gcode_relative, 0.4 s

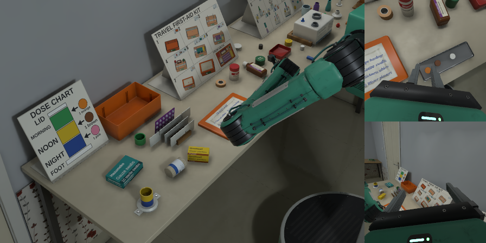R 501 -162 482, 66 75 -7, 73 -60 33, 110. L 468 23 49, 44 -24 -87, -49 -87 0, 29. Base. Camera -461 1435 1319, 54 -53 -65, -70 -71 -1

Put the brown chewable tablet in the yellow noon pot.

T1 G91 G1 X0.0 Y-0.4 Z-0.1
T2 G91 G1 X2.5 Y-44.6 Z-7.2 A0.2 B0.1 C-4.0 S29.2
